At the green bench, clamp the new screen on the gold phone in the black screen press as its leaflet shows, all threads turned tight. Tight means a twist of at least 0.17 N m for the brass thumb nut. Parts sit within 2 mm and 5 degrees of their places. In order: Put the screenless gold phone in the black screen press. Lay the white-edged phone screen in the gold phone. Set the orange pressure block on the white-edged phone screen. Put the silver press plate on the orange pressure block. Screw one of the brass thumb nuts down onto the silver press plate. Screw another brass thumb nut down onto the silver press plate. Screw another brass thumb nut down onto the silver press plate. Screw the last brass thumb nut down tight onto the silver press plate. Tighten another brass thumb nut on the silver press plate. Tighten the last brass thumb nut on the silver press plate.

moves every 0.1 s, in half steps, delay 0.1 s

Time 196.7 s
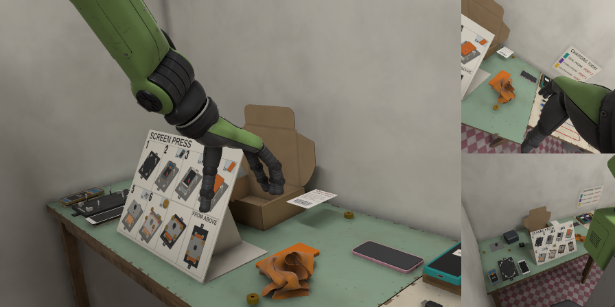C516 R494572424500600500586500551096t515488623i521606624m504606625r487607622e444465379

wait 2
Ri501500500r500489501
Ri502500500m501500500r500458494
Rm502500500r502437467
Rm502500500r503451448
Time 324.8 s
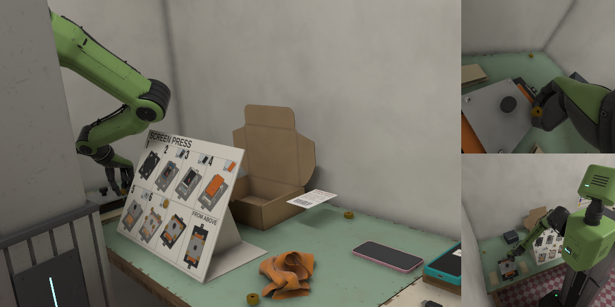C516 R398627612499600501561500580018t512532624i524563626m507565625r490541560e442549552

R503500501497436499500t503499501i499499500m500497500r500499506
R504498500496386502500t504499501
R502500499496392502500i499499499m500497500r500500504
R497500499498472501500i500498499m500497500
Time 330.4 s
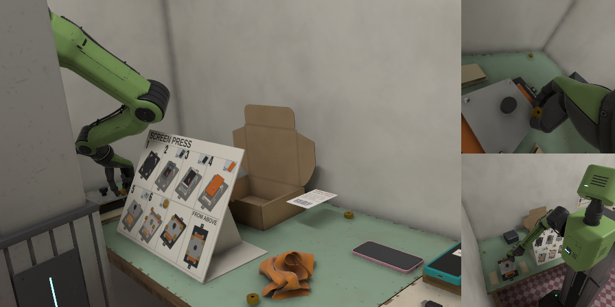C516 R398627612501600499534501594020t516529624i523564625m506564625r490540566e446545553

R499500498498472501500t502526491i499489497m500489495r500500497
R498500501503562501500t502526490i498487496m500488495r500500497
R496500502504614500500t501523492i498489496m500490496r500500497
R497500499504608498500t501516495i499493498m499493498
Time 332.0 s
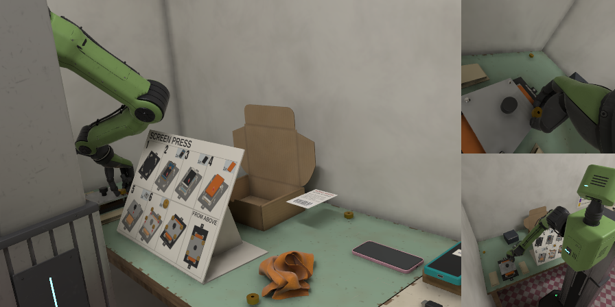C516 R398627612500600499543500590022t515528624i523564625m506565625r490540566e442550552

R499500498498474501500i501501500m500499500
R497500499503564501500t501511497i499494498m500496498r500500498
R496498500504614500500t502520493i498490497m500492496r500500497
R495498498504608498500t502516495i499493498m500494497r500500498
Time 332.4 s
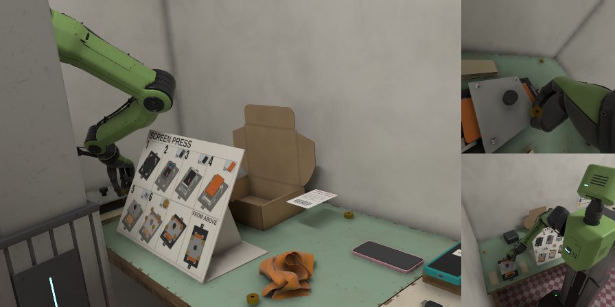C516 R398627612500600499542501591019t514530624i523564625m506563625r490540565e446544553

R498498501501528497500t502504500i500498500m500498500r500500501
R501498502497438499500t502500500i500501500m500500501
R501498502496388502500t503507498i499497499m500496499r499500500
R499500498496394502500t502516495i499494498m500495497r500500497
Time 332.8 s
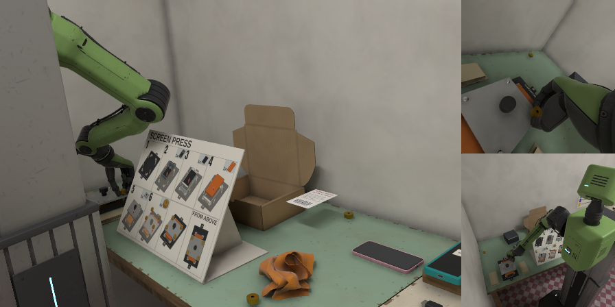C516 R398627612501600499543500590020t515529624i524565625m506564625r490540565e442550552

R497500499498474501500m500494497
R498500501503562501500i499493498r500500497
R498498501504614500500t499516495m499493498r500500497
R497500499505616498500t501516495
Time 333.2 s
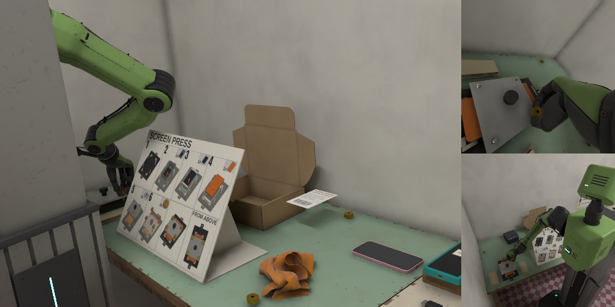C516 R398627612500600499541501591018t514531624i523564625m507563625r490540562e446544553

R497500499503578497500r500501497
hold
R499498498500508500500t502514496r500501497
Rt502511497i500495499m500493497r500501498
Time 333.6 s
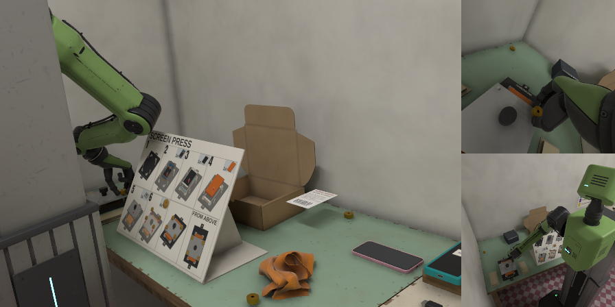C516 R398627612501600501577499564017t513532623i523564625m506564625r490541558e434557552

R500500500t501508498i500496499m501494498r500501498
R500500500500492500500t501506498i499497499m500496498
R502500499498452501500t500502500i499499500m500499500r500500501
R503500501496408502500t501500500i500501500r500498510
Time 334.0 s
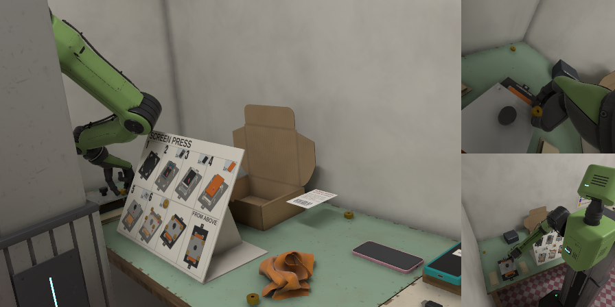C516 R398627612501600501574499567018t514531624i524564625m506564625r490542556e435557551

R503500501496382502500t501505499i500498500m500497499r500498509
R502500499496392502500t501511497i500496499m500496498r500500503
R499500498498472501500t500515496i499494499m500495498r500500497
R499500498503562501500t499515495m500494498r500500497
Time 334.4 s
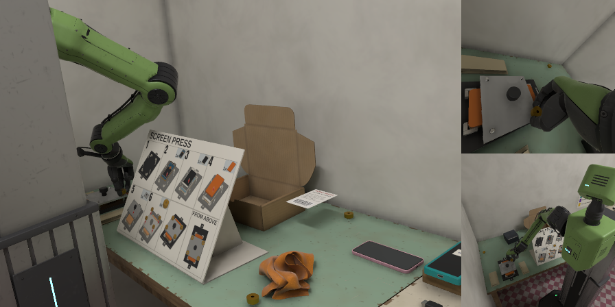C516 R398627612500600498511502599018t516531624i524564625m506563625r490541563e449539555

R497500499504614500500t499514496r500500497
R497500499504608498500t500510498i499497499m500496499
R500500500499528498500t501503499i500499499m500498499r500500501
R503500501497438499500t502498501i500499500m501498500r500499506
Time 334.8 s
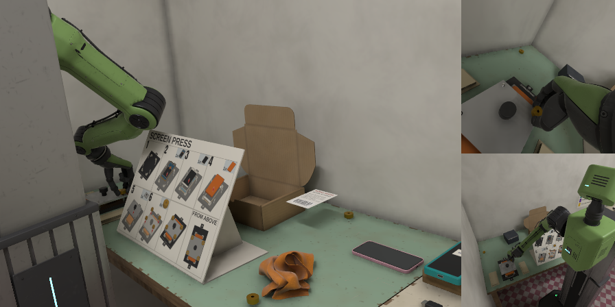C516 R397627612500600501570499571018t513532624i524564625m506565626r490541560e438554551

R504500500496386500500i500498501
R502500499496392502500t500504499i499500500m500499500
R497500499498472501500t499511497i500498499m500499499r500501499
R496500500503560501500t499509498r500500497
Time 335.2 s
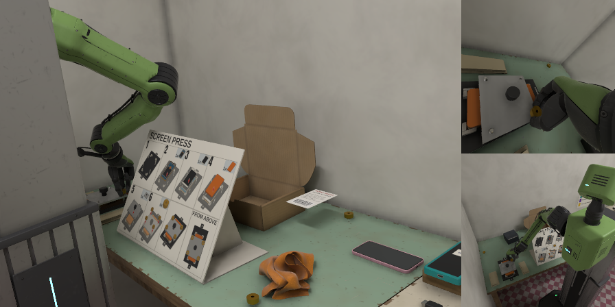C516 R399627612501600498512502599020t515530625i523565626m506563625r490540566e449540555

R496500500504612500500t499507498i500498499m500499499r500500497
R496498500504608498500t502505499
R498498501502528499500t502501500i499500500m500499500r500500501
R501498502498438501500t503501500m500499500r500500504
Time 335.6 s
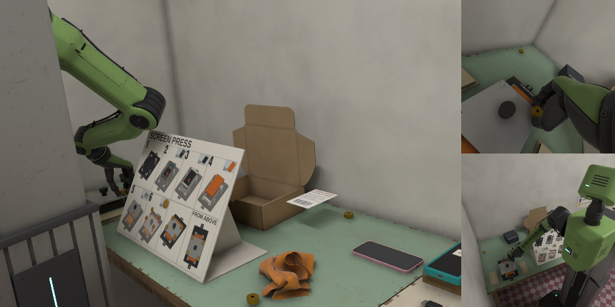C516 R398627612500600501570499572019t512532624i524565625m506565625r490540562e438554551

R503498501496388502500t503506499i500497500m500497499r500500502
R501500497496394500500t502512497i500496499m500496498r500501498
R499500498498474501500t499512497i500496499r500500497
R498500501503562501500t498510497m500496499r500500497
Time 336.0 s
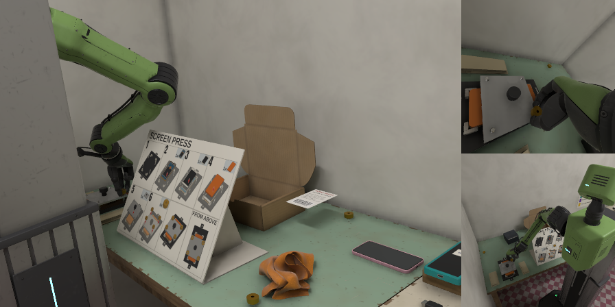C516 R398627612501600498511502599018t516531624i524564625m506564625r490541563e449540555

R498500501504612498500t498509497r500500497
R497500499503608497500t500507498i499498499m500497499r500500498
R500500500499528498500t501502500i500499500m500499500r500500501
R503500501498438501500t503499500m500497499r500500506
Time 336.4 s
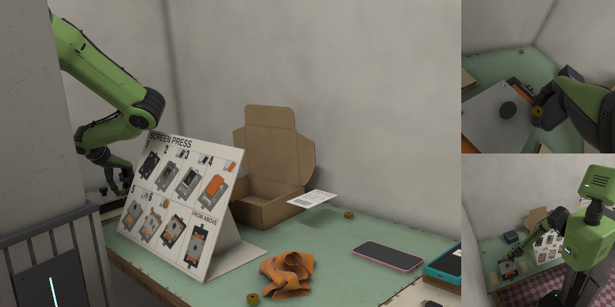C516 R397627612500600500570499571018t512532624i524564625m507566626r490540560e438554551

R504500500496386502500t503501500i500501500m500499499
R502500499496394502500t501508498i499499499m500498499r500500502
R499500498498472501500t499511497i499497499r500500497
R498500501502562499500t498514496i499495499m500496499
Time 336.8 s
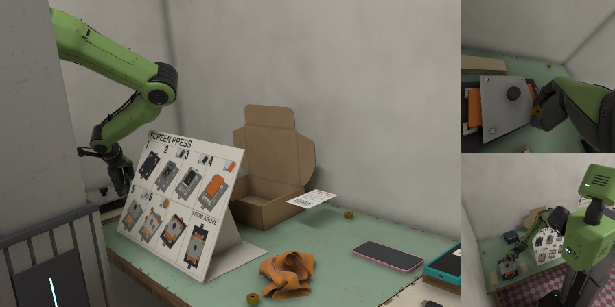C516 R398627612501600498512502599020t516530625i524565625m507565625r490540565e449540555

R498500501504612498500t498515496i499494499r500500497
R497500499504608498500t500511497i500496499
R500500500502528499500t503503499i500499499m500499499r500500501
R503500501498438501500t504498501i500499500m500497500r500500504
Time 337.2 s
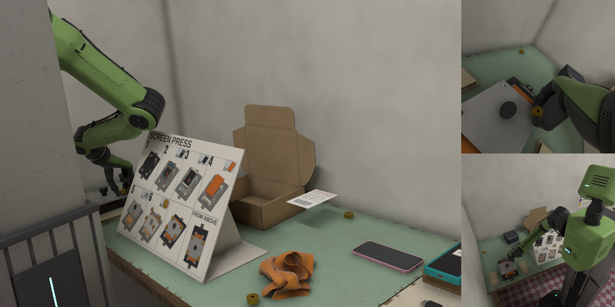C516 R397627612500600501570500571018t511533624i524564625m507566626r490540562e438554551

R504498500496386502500t505498501i500498501m500496500r500500504
R502500499496392502500t501505499i499500500m500499500
R497500499498472501500t499511497i499498499m499499499r500500499
R496500500502562499500t498510497i499497498r500500497
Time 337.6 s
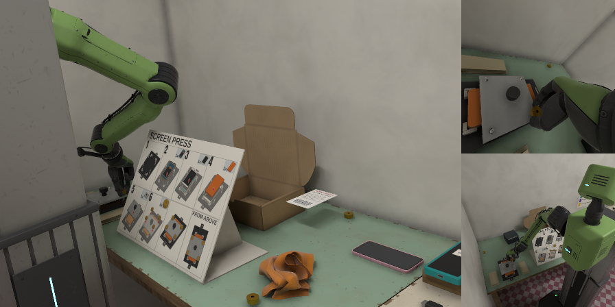C516 R399627612500600498511502599020t516530625i524565626m507564625r490540566e449539555

R497500499504612498500t498508498i500498499
R497500499504608498500t500506499i500499500
R500498500502528499500t502501500i500499500m500499500r500500501
R503498501498438501500t503501500i499500500r500500503
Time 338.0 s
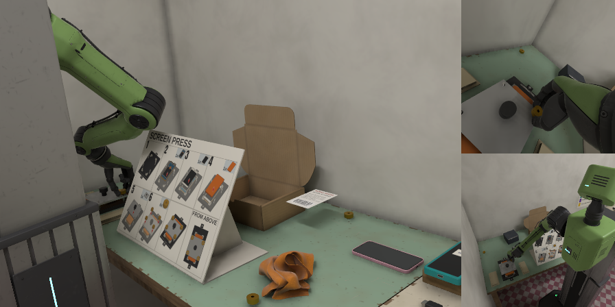C516 R397627612500600501570500572019t512532624i524566625m506566626r490540563e438554551

R505498502496388500500t503505499i500498500m500496499r500500502
R502500499496392500500t501511497i500497499m500496498r500501498
R499502498498472501500t499512497r500500497
R498502501503562501500t498510497m501498499r500500497
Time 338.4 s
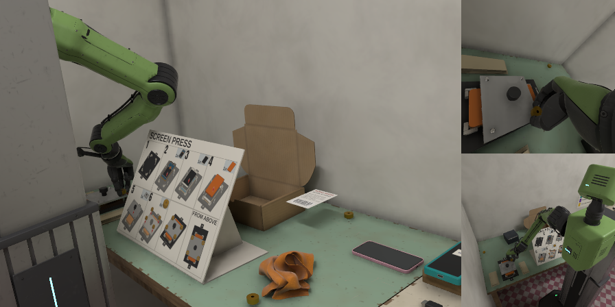C516 R398627612500600498515502599018t516531624i524564625m506564625r490541563e449539555

R498500501504614500500t498509498r500500497
R497500499505616498500t500510498m500497500
R497500499503576497500t502510497m500496499r500501497
R500500500501532497500t502508498r500501497
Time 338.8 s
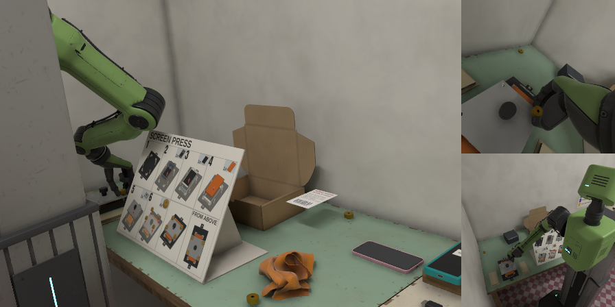C516 R397627612500600501573499568018t512533624i524565625m506566626r490541560e438554551

Rt502506498
Rt502506499r500501499
Ri499498500m499496499
Rt501507498
